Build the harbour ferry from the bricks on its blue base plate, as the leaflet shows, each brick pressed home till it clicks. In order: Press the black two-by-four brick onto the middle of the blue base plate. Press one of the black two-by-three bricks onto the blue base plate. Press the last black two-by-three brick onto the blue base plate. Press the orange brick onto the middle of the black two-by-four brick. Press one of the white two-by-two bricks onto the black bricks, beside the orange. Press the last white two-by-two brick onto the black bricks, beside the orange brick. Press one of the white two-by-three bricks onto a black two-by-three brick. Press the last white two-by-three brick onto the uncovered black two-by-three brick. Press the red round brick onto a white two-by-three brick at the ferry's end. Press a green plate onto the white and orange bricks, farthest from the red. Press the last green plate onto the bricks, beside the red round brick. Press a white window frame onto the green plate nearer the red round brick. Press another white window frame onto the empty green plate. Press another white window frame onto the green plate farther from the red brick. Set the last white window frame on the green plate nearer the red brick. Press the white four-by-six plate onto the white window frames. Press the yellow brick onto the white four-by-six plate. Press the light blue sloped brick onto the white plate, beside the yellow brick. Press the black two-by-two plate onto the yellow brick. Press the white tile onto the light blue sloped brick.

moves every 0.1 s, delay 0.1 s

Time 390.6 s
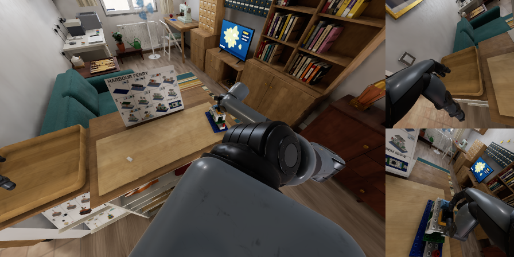C551 R539631397493600501501499600007t517529607i525561609m506545565r486543558e587588293 L368587282500600500585500447096t517513622i529394623m506393625r482393621e397583191 E442551

R499501501 L500501500
hold
hold
hold
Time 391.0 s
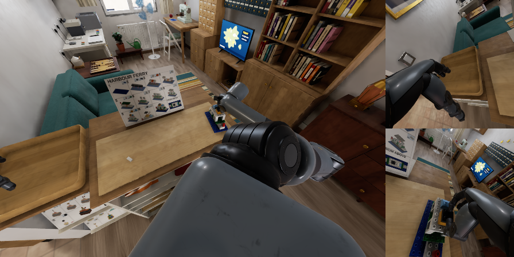C551 R539632398493600501501499600007t517529607i525561609m506545565r486543558e587588293 L368587282500600500585500447096t517513622i529394623m506393625r482393621e397583191 E442551

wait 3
R500503500
R500505500
R500508500
R499510500499500500500 L500500501
R499511500
R499510500498500500500t501504499
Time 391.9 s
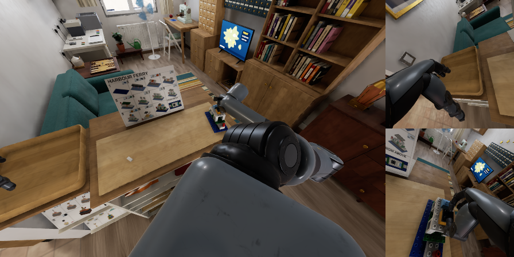C551 R539633398493600502501498600007t517529607i525561609m506545565r486543558e587588294 L368587282500600500585500447096t517513622i529394623m506393625r482393621e397583191 E442551

R500510500
hold
R500510500
hold
hold
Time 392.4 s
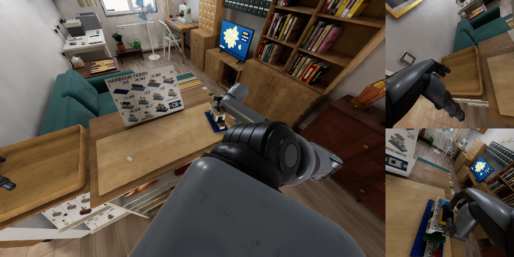C550 R538633398492600501501499600007t517529607i525561609m506545565r486543558e587588294 L368587282500600500585500447096t517513622i529394623m506393625r482393621e397583191 E442551

R500505500t501509498i499490496m500500501r500499501
R499501500t501509497e503496501
R499501500t501503499i500496499r500500501
Rt500500499i500501500m500500499r500501499
Rt500498500i500502500m500500499
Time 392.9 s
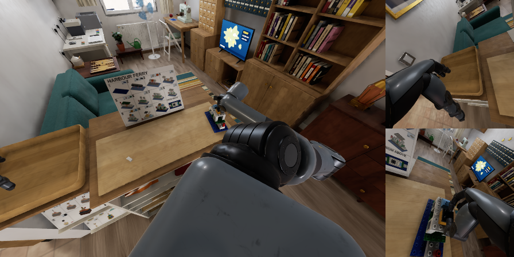C551 R538632397492600500501500600007t516529607i525561609m506545566r487542558e587587294 L368586282500600500585500447096t517513622i529394623m506393625r482393621e397583190 E442551

Rt500497500i500503500
Ri500503500
R500500500
Ri500502500
Rt500497500i500504500
Rt500496500i500503500
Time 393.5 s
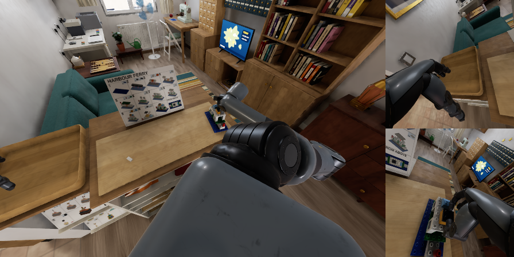C551 R538632397493600500501500600011t516527607i526565608m506545565r486543557e587587294 L368586282500600500585500447096t517513622i529394623m506393625r482393621e397583190 E442551

R500499500
R500498500t500499500
R500496500t500501500i500501500m500500503r500499502
R500494500t501501500m500500505r500499505
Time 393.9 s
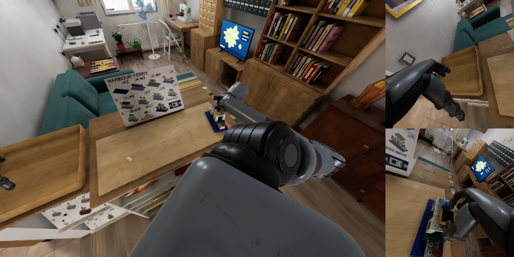C551 R538632397493600500501500600016t516523607i526567608m506545565r486543557e587587294 L368586282500600500585500447096t517513622i529394623m506393625r482393621e397583190 E442551

R500492500t501500501i500501501m500499507r500499505
Rm500499506r500499505
Rm500500505r500499504
Rm500500503r500499504
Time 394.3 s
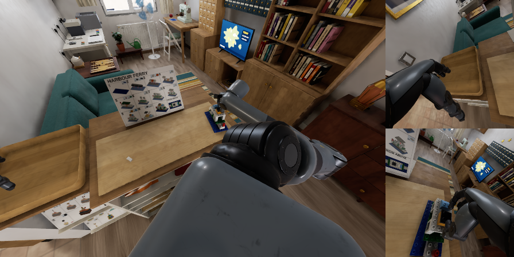C551 R538629397493600500501500600015t517524607i526568609m506544572r487541563e588586294 L368586282500600500585500447096t517513622i529394623m506393625r482393621e397583191 E442551

hold
R500498500t500498500i500503500
R497492500500499500500t500493500i501507500
R492486500500498500500
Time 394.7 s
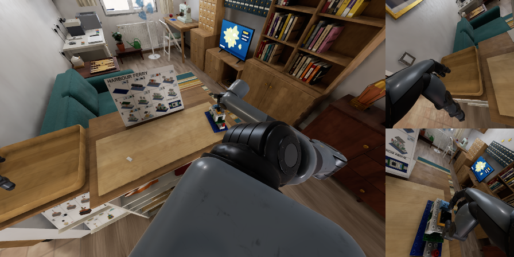C551 R538629397493600500501500600017t517523608i526570609m506544574r487540566e588586294 L368586282500600500585500447096t517513622i529394623m506393625r482393621e397583190 E442551

R477491502500495499500
R460500504500492499500
R450507503500491499500
R447510501500491499500
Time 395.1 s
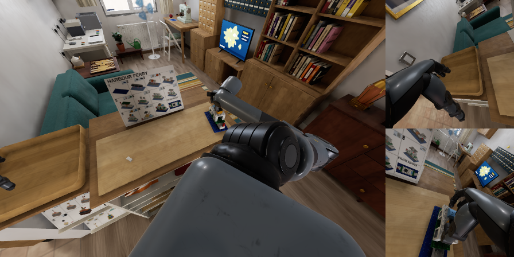C551 R526627398494600499492500600025t517517608i527575609m506544574r487540567e586586300 L368586282500600500585500447096t517513622i529394623m506393625r482393621e397583191 E442551

R446510497500491500500e485505525
R447509494501491500500e484505525
R448509491501491500500e482507523
R447509489500492500500e480509522
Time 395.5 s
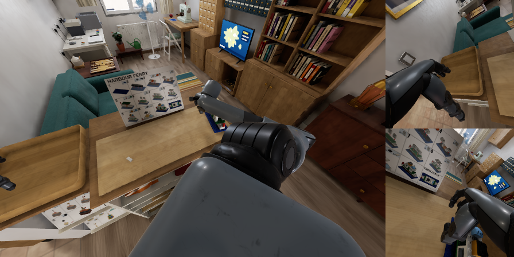C551 R503631397495600499479500598026t517517608i527575609m506544574r487540567e580588311 L368587282500600500585500447096t517513622i529394623m506393625r482393621e397583190 E442551

R447509487500492500500
R448509485500492500500
R450508482500492500500
R451508479500493500500
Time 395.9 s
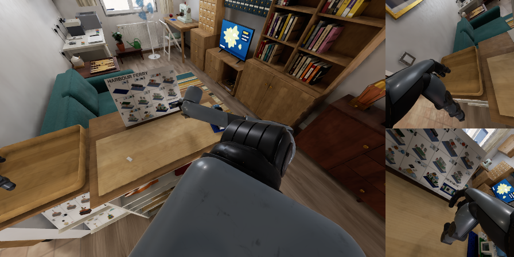C551 R481635391496600499468500595026t517517608i527575609m506544574r487540567e571593320 L368587282500600500585500447096t517513622i529394623m506393625r482393621e397583190 E442551

R452508476500493500500
R453508474500492500500
R454508472500492500500
R455509469500492500500e473510508
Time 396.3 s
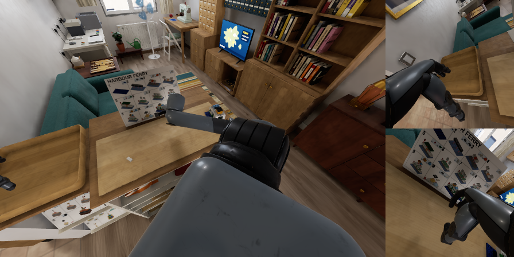C551 R461639380497600499457500590026t517517608i527575609m506544574r487540567e559598326 L368587282500600500585500447096t517513622i529394623m506393625r482393621e397583190 E442551

R457509467500492500500e473510506
R459508465501492500500e473512503
R461508463501492500500e473513501
R463509462500492500500e473512499
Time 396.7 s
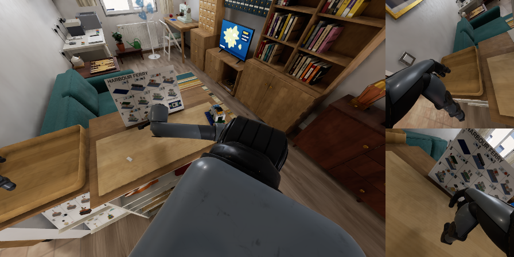C551 R442642366498600500447499585026t517517608i527575609m506544574r487540567e547603328 L368587282500600500585500447096t517513622i529394623m506393625r482393621e397583190 E442551

R465510460500492500500e474511497
R467510458500491500500
R469510456500490500500
R471510456500490500500
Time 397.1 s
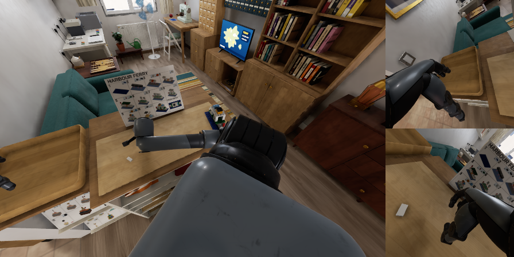C551 R428647348499600500437500578026t517517608i527575609m506544574r487540567e536608327 L368587282500600500585500447096t517513622i529394623m506393625r482393621e397583190 E442551

R473510460500491500500
R475509466500492500500
R479507477500494500500
R484504487500496500500
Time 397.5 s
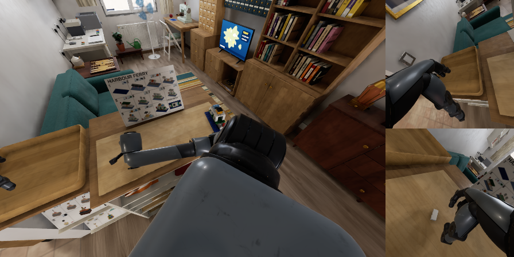C551 R417651332500600500427500569026t517517608i527575609m506544574r487540567e526612324 L368587282500600500585500447096t517513622i529394623m506393625r482393621e397583190 E442551

R491502494500498500500
hold
hold
hold
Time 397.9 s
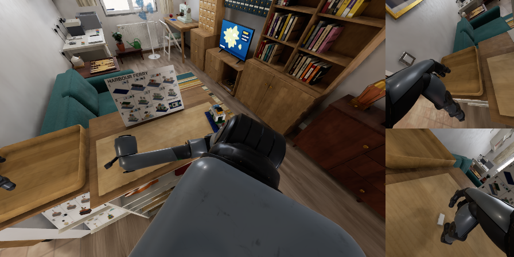C551 R413652330500600501426500567026t517517608i527575609m506544574r487540567e522612323 L368587282500600500585500447096t517513622i529394623m506393625r482393621e397583190 E442551

hold
hold
hold
R500507500
R500514500e501500501
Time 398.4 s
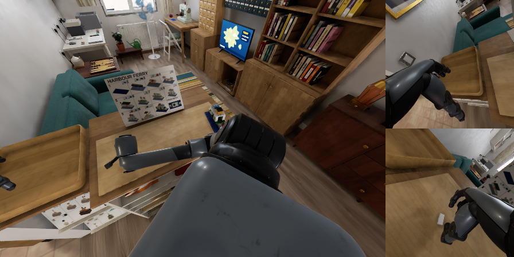C551 R413652330500600500426500567026t517517608i527575609m506544574r487540567e522612323 L368587282500600500585500447096t517513622i529394623m506393625r482393621e397583190 E442551

R500518500
R499519500
R499517500
R500513500
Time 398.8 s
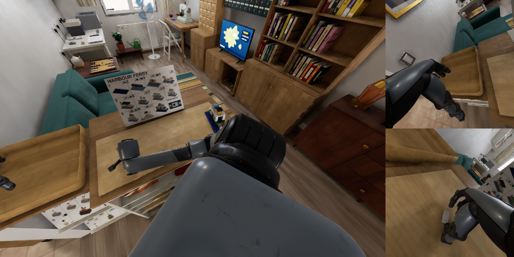C551 R413659330500600500426500567026t517517608i527575609m506544574r487540567e522613322 L368587282500600500585500447096t517513622i529394623m506393625r482393621e397583190 E442551

R501509500
R500506499
hold
hold
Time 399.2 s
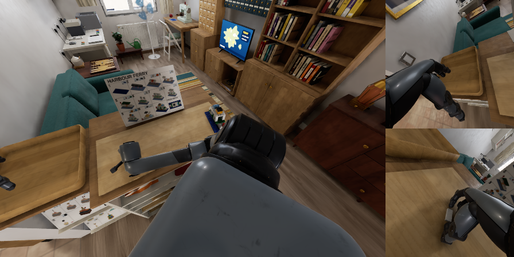C551 R413662330500600501426499567026t517517608i527575609m506544574r487540567e522613321 L368587282500600500585500447096t517513622i529394623m506393625r482393621e397583190 E442551

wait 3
Rt500505500i499495500
hold
hold
Rt500503500i499495500
Ri499495500
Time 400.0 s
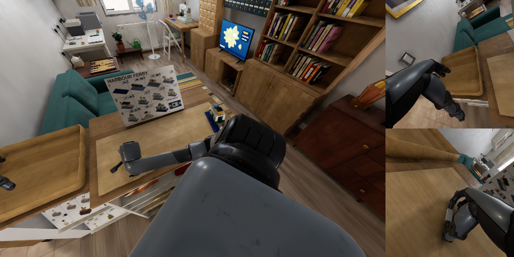C551 R413663330500600500426499567020t517521607i526571609m506544574r487540567e522613321 L368587282500600500585500447096t517513622i529394623m506393625r482393621e397583191 E442551

Rt500502500
Rt500503500i499495500
Rt500499500i500499500
Rt500501500m500500499r500500498
Rm500500497r500500497
Rt501502500i500498500
